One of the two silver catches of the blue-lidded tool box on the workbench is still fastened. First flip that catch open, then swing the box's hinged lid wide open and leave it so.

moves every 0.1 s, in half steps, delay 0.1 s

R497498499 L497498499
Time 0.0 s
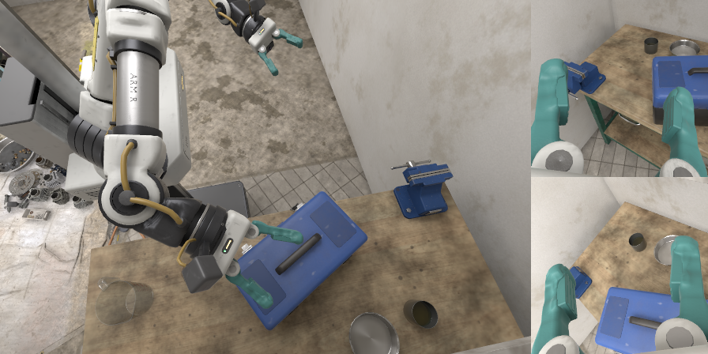C567 R506591252585538463453521414072e455552347 L513615373571519432431537438072e424570456

R497504499 L497504499
R497518499e500518500 L497518499e500518500
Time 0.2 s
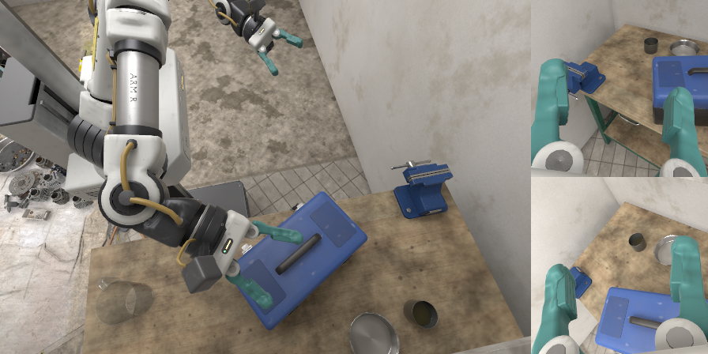C567 R506591252585539463453521414072e455552347 L513615373571519432431537438072e424570456

R497536499e500536500 L497536499e500536500
R497546499e500550500 L497546497e500548500
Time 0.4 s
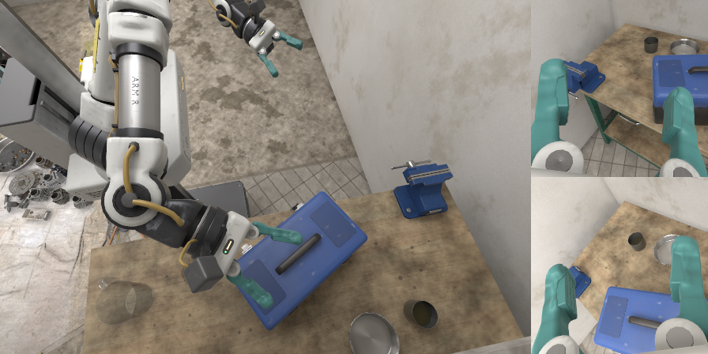C567 R506593252585539463453521414072e455553347 L513618373571519432431537438072e425571456

R497542499e500548500 L497542499e497546499
R497530499e500536500 L497528499e497534499
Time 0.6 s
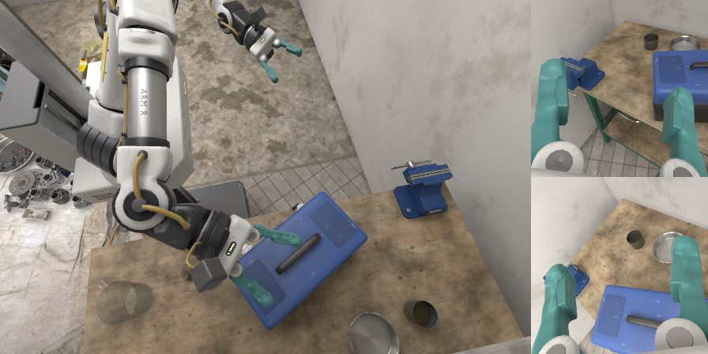C567 R506598252585539463453521414072e455558347 L513623373571519432431537438072e425576456

L497512499
hold
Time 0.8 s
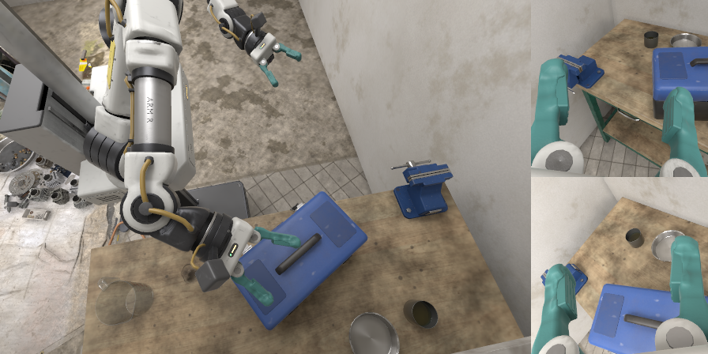C567 R506601252585539463453521414072e455562347 L513625373571519432431537438072e424580456

hold
hold
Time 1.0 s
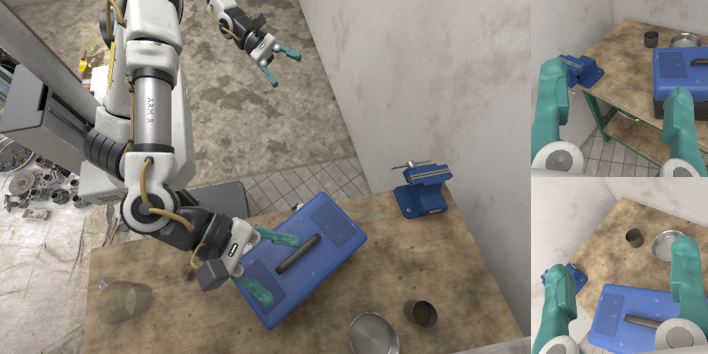C567 R506601252585539463453521414072e455563347 L513625373571519432431537438072e424580456

hold
hold
Le502478486
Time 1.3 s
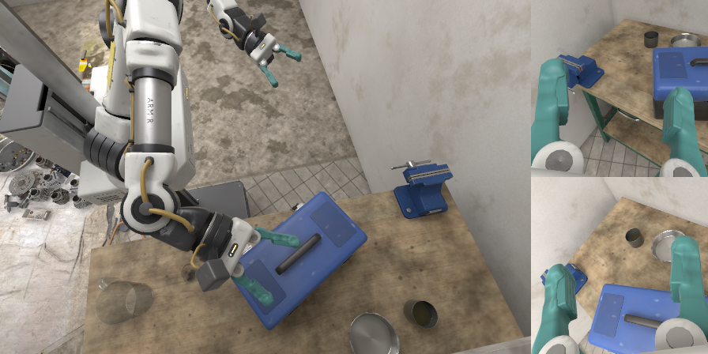C567 R506601252585539463453521414072e455562347 L513625373571519432431537438072e424580456

Le505458473
Le509448463
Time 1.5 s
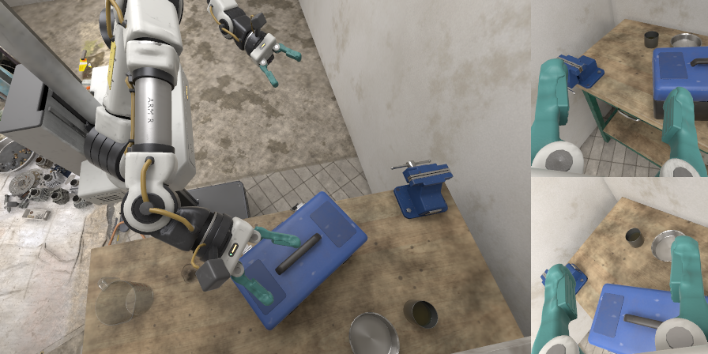C567 R506601252585539463453521414072e455563347 L513625373571519432431537438072e424579455

R497504497498498501460 L495502494503502501500e513450461
R496516495488490503460 L489518476510512507500e522464466
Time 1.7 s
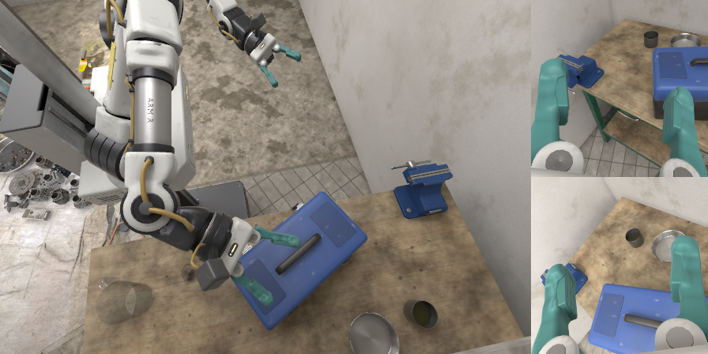C567 R506601252585539463453521414072e455563347 L512625373571519432431537438072e425574451

R495532494481482507460 L487528462515520508500
R496546491474476510500 L488530455517522508500
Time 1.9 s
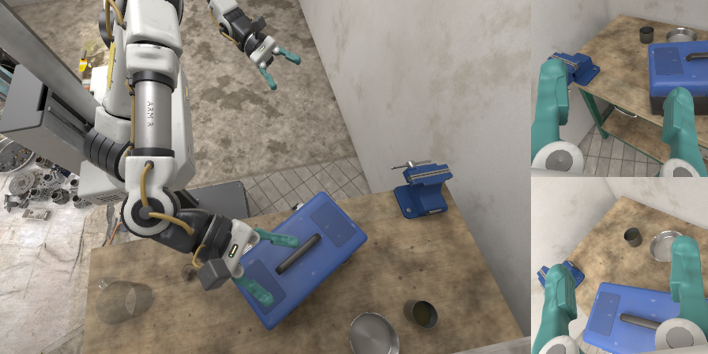C567 R506603252585538465456516411072e455562346 L511627370567523430427537442072e427570448

R495556489472474511460 L493522457515520504500
R495562489470472512460 L494518459513520500500
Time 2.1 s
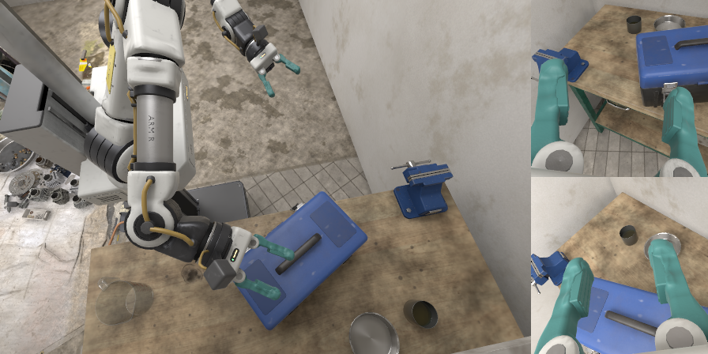C567 R506608251587538468464506407032e457560342 L511630366562528427422538450072e430570447

R493562490470472512473 L494516454513520499500
R493560490468472513500 L495520443514524498500
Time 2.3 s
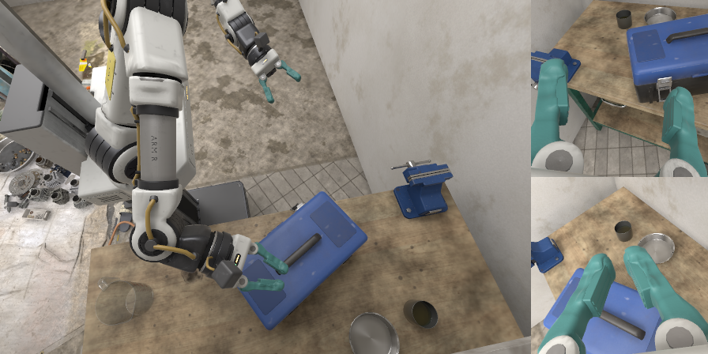C567 R506614250588538473472495404000e459558335 L511632362557532424419540457072e433572447

R493562490468472513500 L497526431518528496500
R495562489471472513500 L498528424517528494500
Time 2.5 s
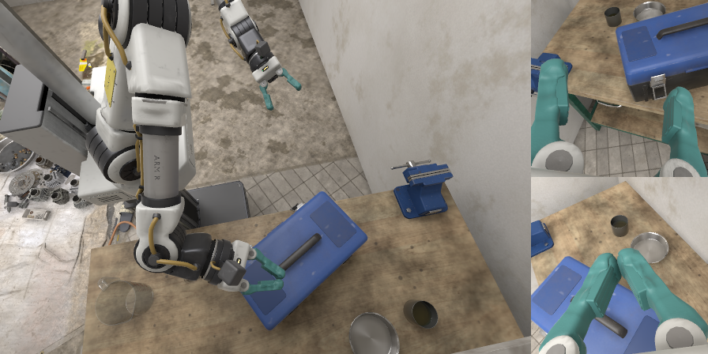C567 R505620249589539477482484403000e462557329 L510634356550535421417543466072e437573446

R495564489471472513500e550526441 L500530423517526494500
R493564490469472514500e558538449 L500530423516524492500
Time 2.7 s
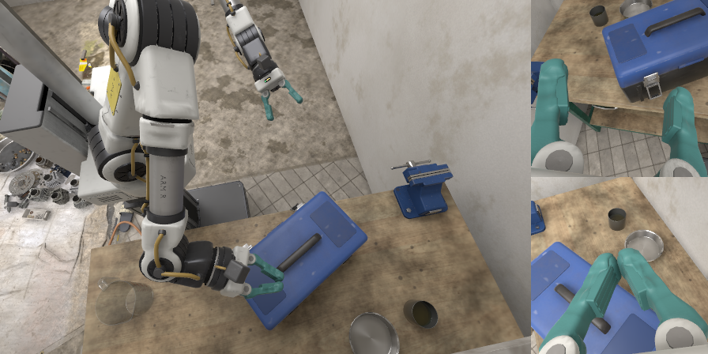C567 R505626248589541481492474404000e466557322 L511637349544539419415546476072e444575443

R493562490468472513500e558546453 L498532424515522491500
R494562492470472512500e555550457 L496534425515520491500e561546470
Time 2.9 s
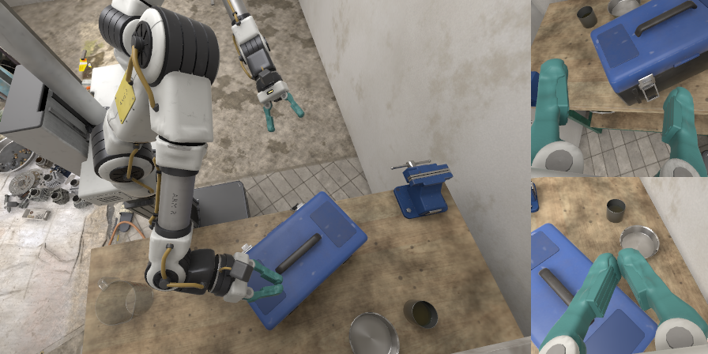C567 R505633247589543485502464407000e471561317 L511640341538542418414550486072e450576438

R492562493470474512500 L493538424515518491500e560576483
R492562493470474512500 L493538424515516491500e558602491
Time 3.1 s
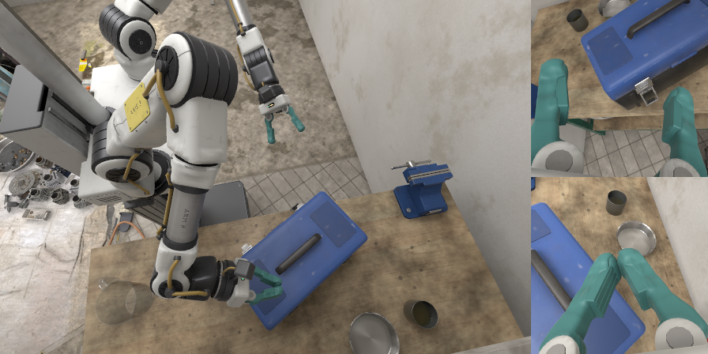C567 R505639246588545489512455412000e476566312 L511644334534545417415553494072e456580435

R492562493468472513500 L491540425513514490500e554600479
R494562492470472512500 L490542425513512490500e549584462
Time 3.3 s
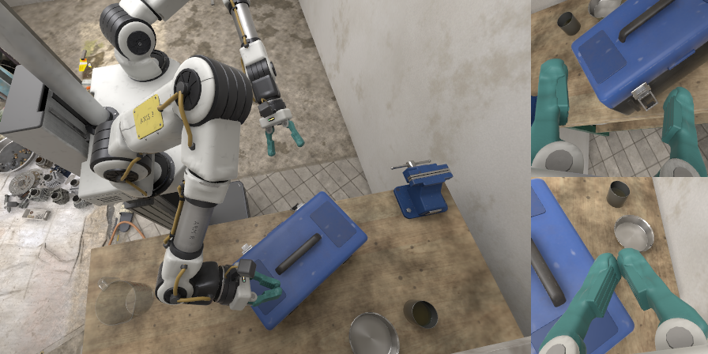C567 R504645245587548492522447418000e481571309 L511648326531549418417556502072e462589433

R494562492470472512500 L486544423513512490500e544570448
R492562493470474512500 L482548423514510491500e539564442
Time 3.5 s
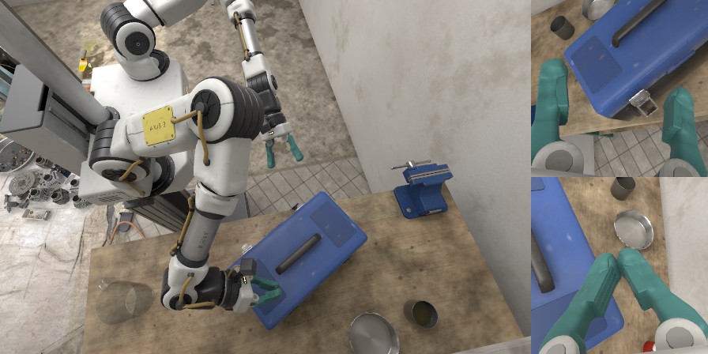C567 R504651244586551495531440427000e485577305 L510653318529551419419558508072e467598430

R492562493468474513500 L477550422513510490500
R493562494468472513500 L471554423515510489500
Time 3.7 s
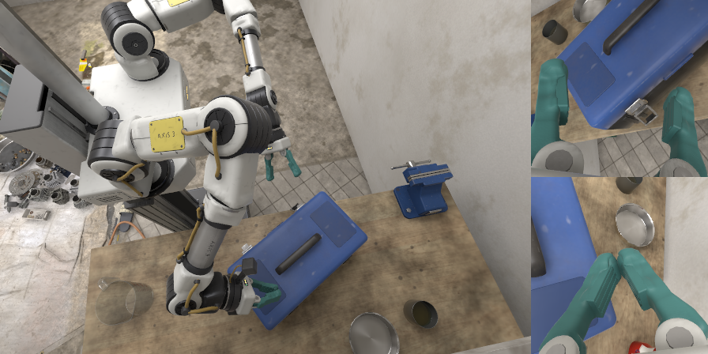C567 R504658243584554498540434436000e488583303 L508658310527554420421560514072e471604424

R493562494468472513500 L467556425515508489500
R493562494470474512500 L464558426515508489500
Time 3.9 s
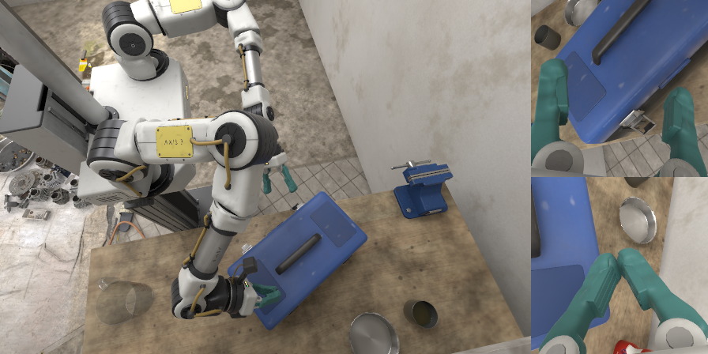C567 R503664242582557500549430448000e490589301 L506663302526557422424562520072e474609418

R493562494470474512500 L457562427513506490500
R495560494470474512500 L452564430513506490500
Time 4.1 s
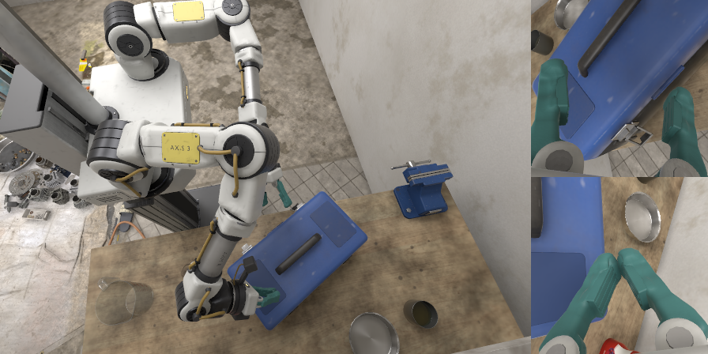C567 R503670241580560501556427460000e491594300 L503669295527560424427564525072e476614410

R494560496468472513500e510562507 L445566433515506489500
R494554496468472513500 L440568437514508487500
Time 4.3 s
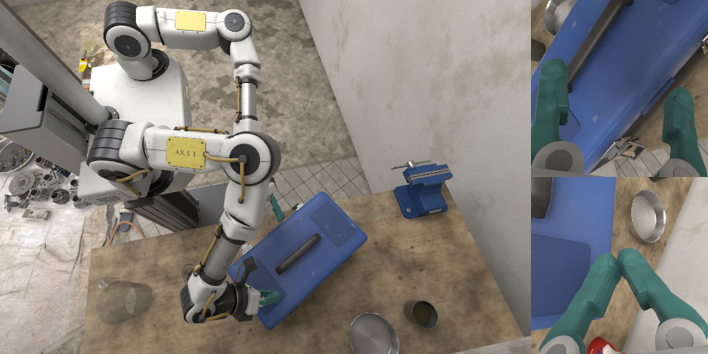C567 R503677241577564502562426473000e492600299 L498676288527562426430565529072e476619402

R495544498470474512500 L435568442514508487500
R497532497474478510500 L437562450512506488500
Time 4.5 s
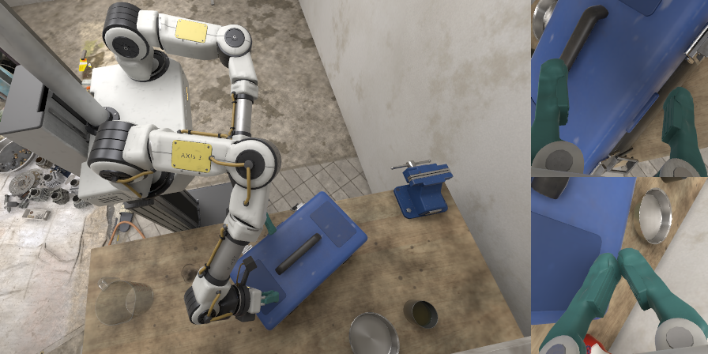C567 R502682240574567503567427487000e493606300 L492683281528564429433566534072e476623395

R495522498482484508500 L440554462511504490500
R496510500489492505500 L450544473509504491500e482534457
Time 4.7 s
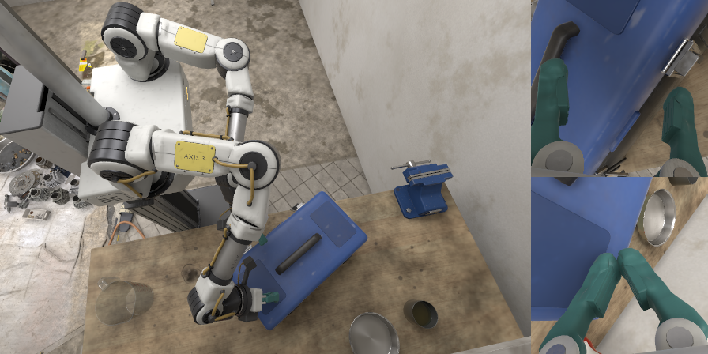C567 R502685240572570502570428498000e493610301 L487689276529566431437567538072e475627388

L460532481507504492500
L478518490
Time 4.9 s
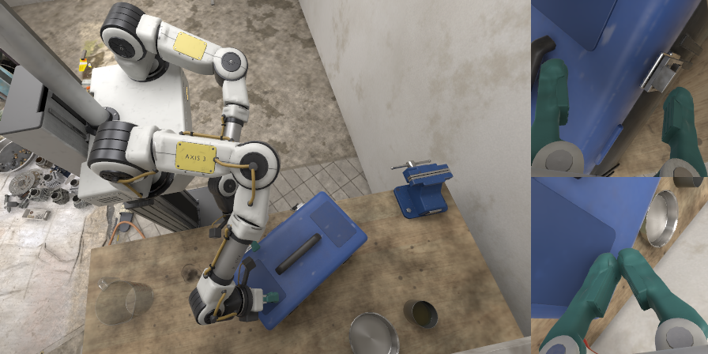C567 R502686239570571502571430502000e494611302 L482694274530568433439568541072e473630383

hold
hold
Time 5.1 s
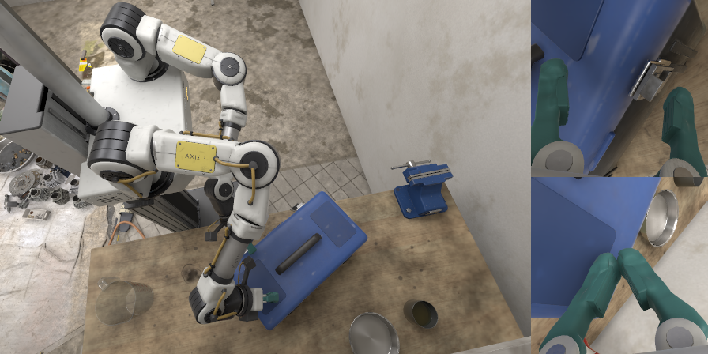C567 R502686240570571502571430502000e494611302 L480695273530568433440568542072e472632381

hold
hold
hold
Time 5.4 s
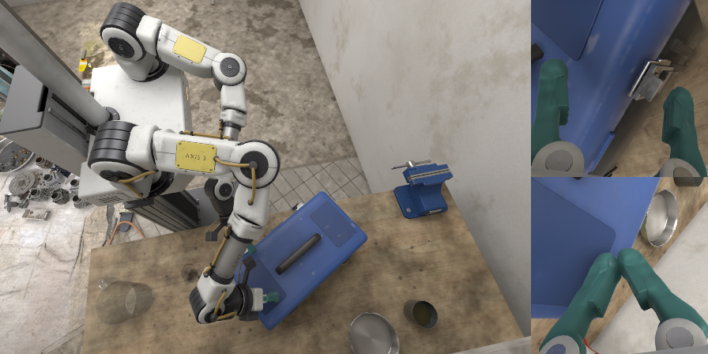C567 R502686240570571502571430502000e494611302 L480695273530568433440568542072e472632381

R495496503 L495496503
hold
L497496503
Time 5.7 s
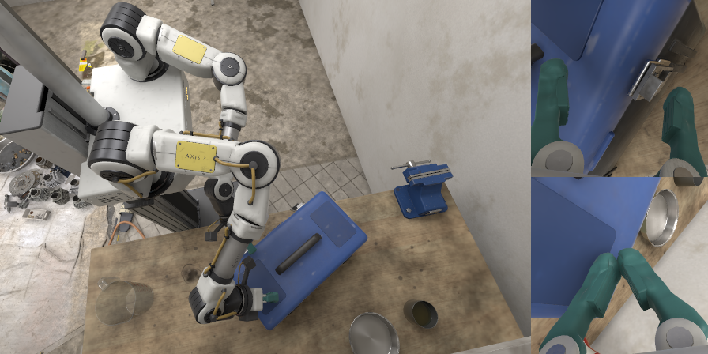C567 R502686240570571501571430501000e494611302 L480695273530568433440568542072e472632381

hold
hold
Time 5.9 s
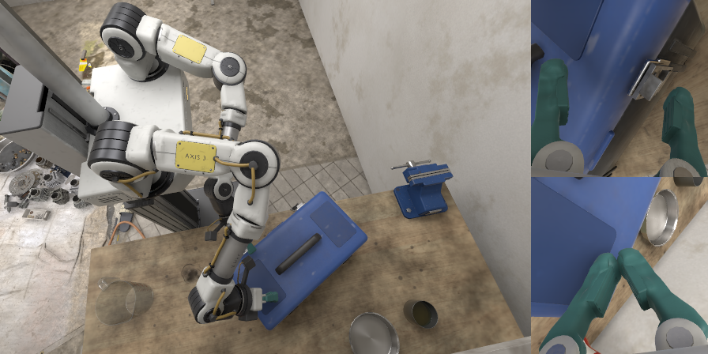C567 R502686240570571502571430501000e494611302 L480695273530568433440568542072e472632381

L496498502
R499502503 L499496498
R504518505 L507490490
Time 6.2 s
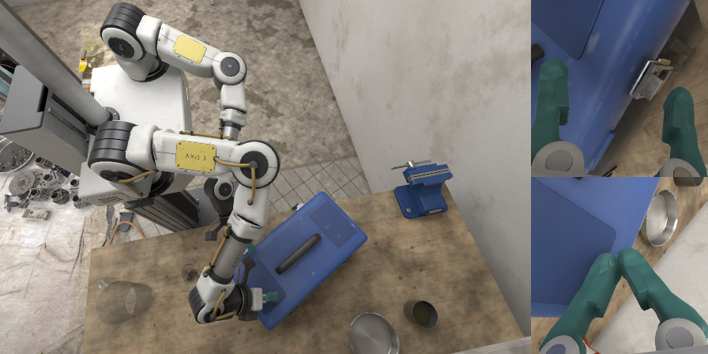C567 R502686240570571502571430501000e494611302 L480695273530568433440568542072e472632381

R507534506499498498500 L518486481
R504538505 L523490474
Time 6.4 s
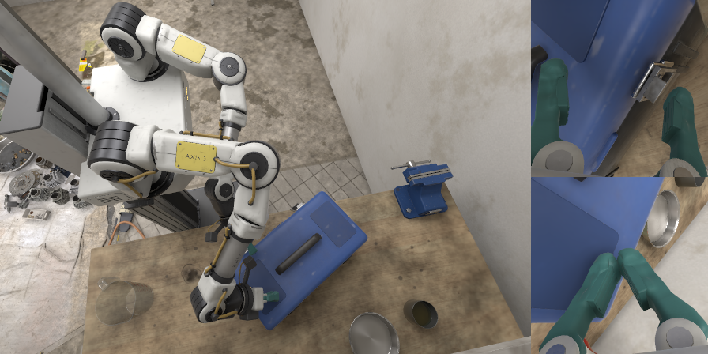C567 R503688240570571501571429502000e494612302 L481694272530568433440568542072e472632380

R502534504 L524496471498500501500
R497524503 L518502476
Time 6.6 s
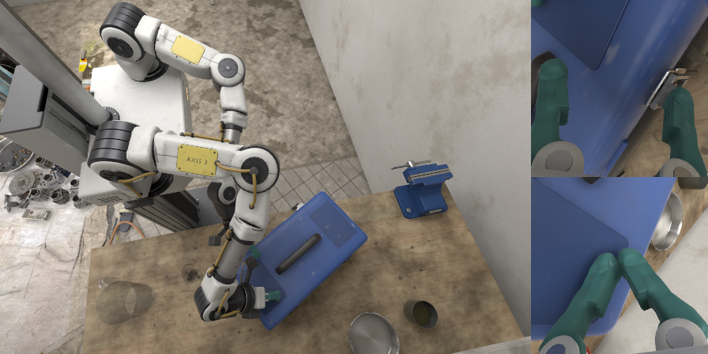C567 R503692240571570502570429502000e493614301 L484693269530568433440568542072e472630378

R496516502 L513506485
R496516502 L506514493
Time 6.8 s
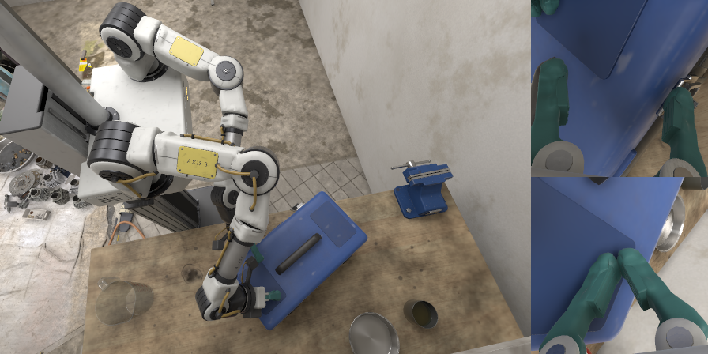C567 R503694240571570502570429503000e493615301 L486694266530568433440568542072e471630375

R496520502 L505516496
L500510496
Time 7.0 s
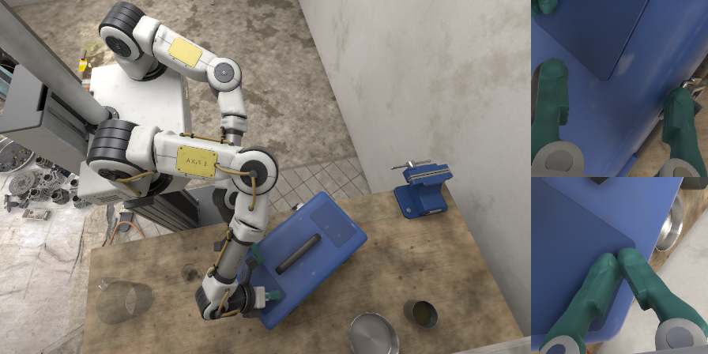C567 R503694240572570502569428503000e493616300 L486695266530568433440568542072e470630373

hold
hold
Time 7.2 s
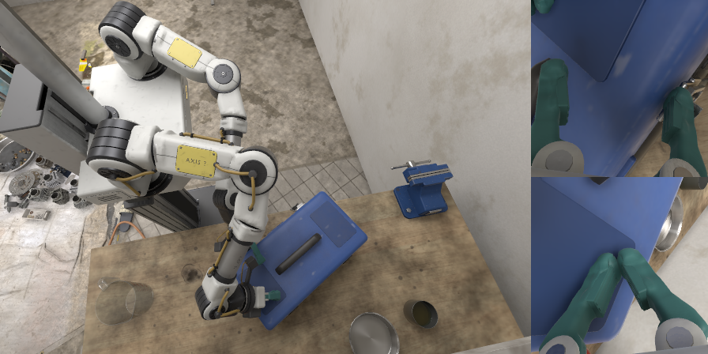C567 R503694240572569502569428503000e493616300 L487696266530568433440568542072e469631373

L496504502
L494506505
L492508506
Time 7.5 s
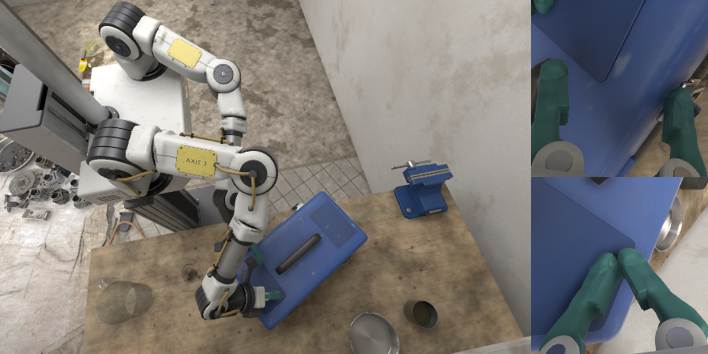C567 R503694240572569502569428503000e493616300 L486696266530568433440568542071e470631373

L492512506
L491514509
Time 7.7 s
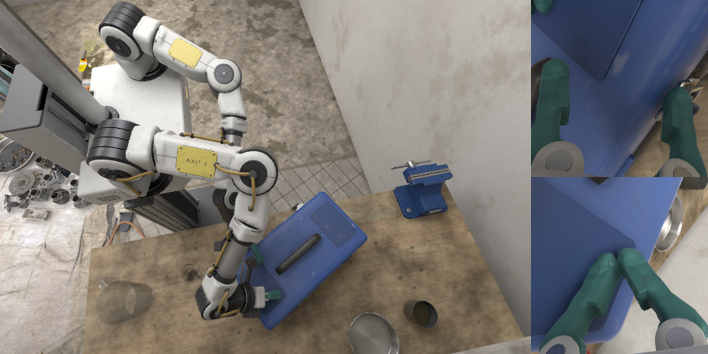C567 R503694240572569502569428503000e493616300 L486696266530567432440568541070e470631374

R497518499 L489516510
L488516512
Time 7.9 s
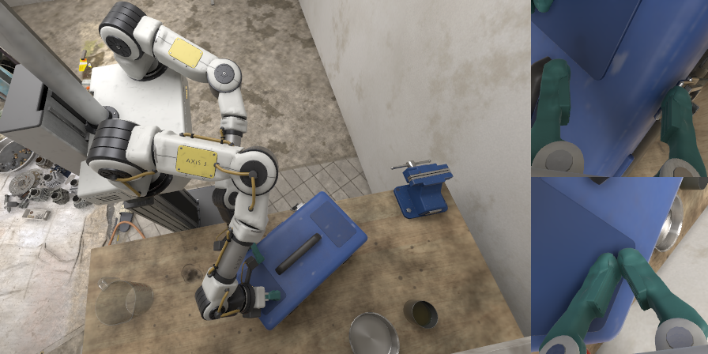C567 R503694240572569502569428503000e493616300 L486696266530567432440569541068e470632374

R499518498 L488516512
L494516505
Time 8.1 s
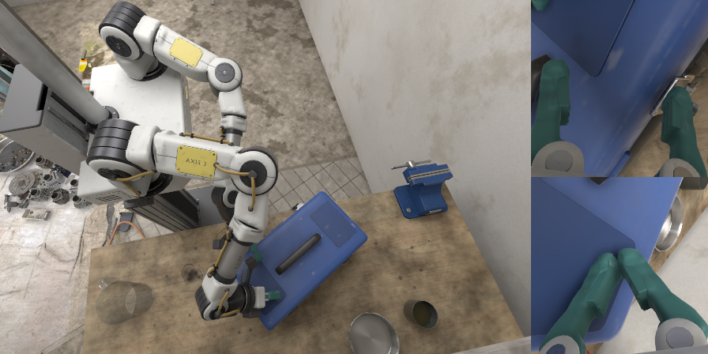C567 R503694240572569502569428503000e493616300 L485696268530567432440568542070e470632375

L496514502
L496514502
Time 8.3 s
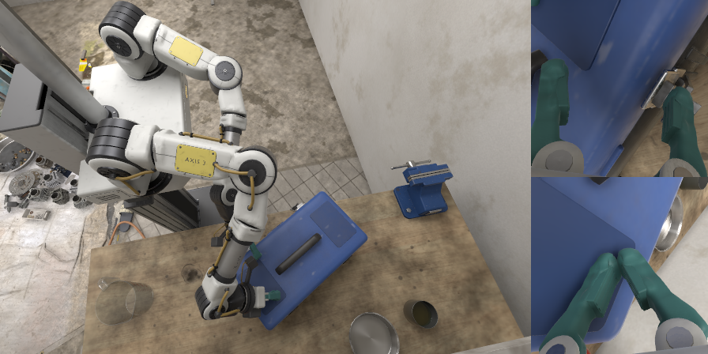C567 R503694240572569502569428503000e493616300 L484697269529568433440568542071e470632376

L496514502
L495512503
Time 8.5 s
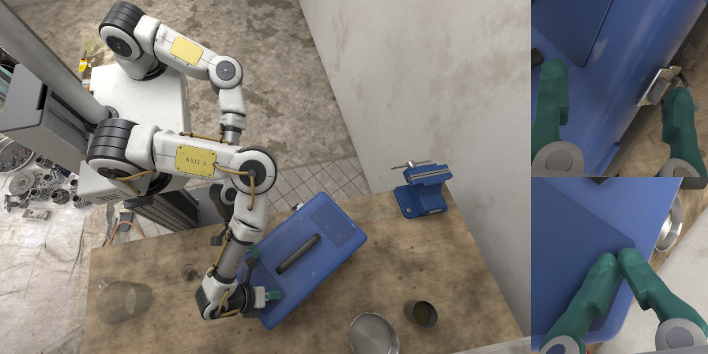C567 R503694240572569502569428503000e493616300 L483697270529568433439567542072e471632377

R497518499 L495512503
hold
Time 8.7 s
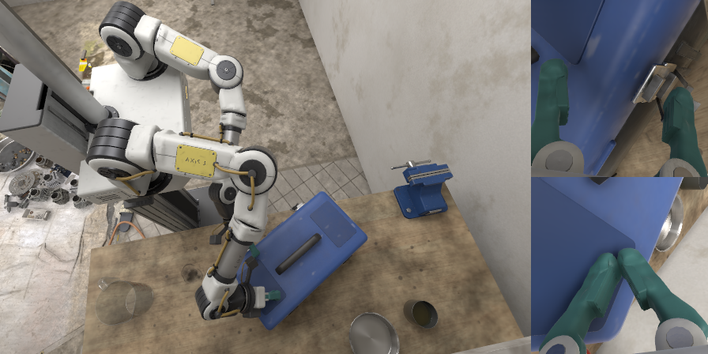C567 R503694240572569502569428503000e493616300 L482698271529568433439567543072e471633377

hold
hold
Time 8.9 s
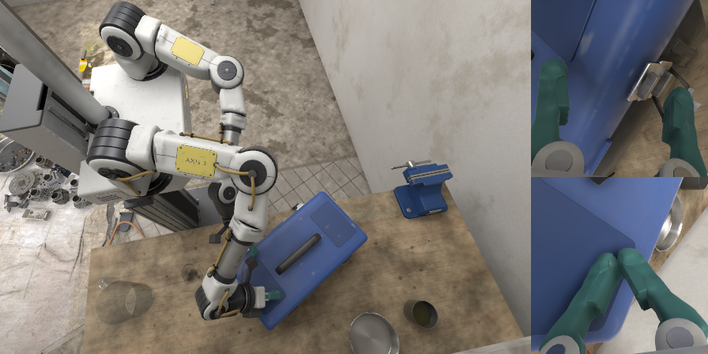C567 R503694240572569502569428503000e493616300 L482699272529568433440567543072e471633378

hold
hold
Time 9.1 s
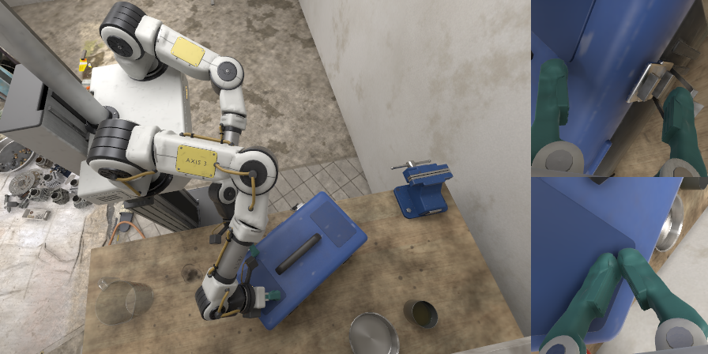C567 R503694240572569502569428503000e493616300 L482699271530568433440568542072e470634378

hold
hold
L500502496
